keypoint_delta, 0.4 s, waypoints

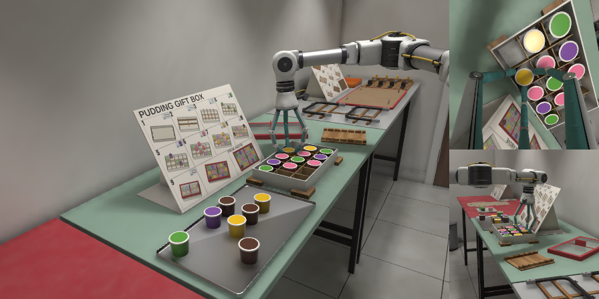R 206 431 1080, 7 100 -5, -8 -4 -100, 44, tips 0 -27 199, 24 15 199, -25 15 200. Base. Camera 482, -1 37 93, 100 4 0

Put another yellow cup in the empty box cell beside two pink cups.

R500479497500501505498501495t500496500i503501500m497501500 B500500500
